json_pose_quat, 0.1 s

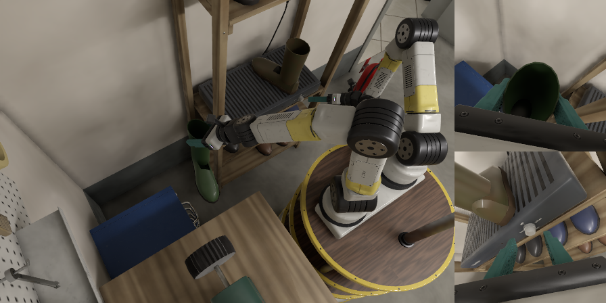R 569 -188 71, 71 42 -56, 0 -80 -60, 50. L 536 464 382, 63 34 -70, 47 -88 0, 72. Camera 10 711 1397, 36 -26 -89, -54 -84 3
{"right": {"position": [0.569, -0.188, 0.071], "rotation": [0.292, -0.875, 0.121, -0.365], "gripper": 0.050}, "left": {"position": [0.536, 0.464, 0.382], "rotation": [0.094, -0.895, -0.224, -0.373], "gripper": 0.072}}

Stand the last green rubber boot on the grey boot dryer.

{"left": {"position": [0.534, 0.450, 0.385], "rotation": [0.094, -0.897, -0.221, -0.372], "gripper": 0.064}}
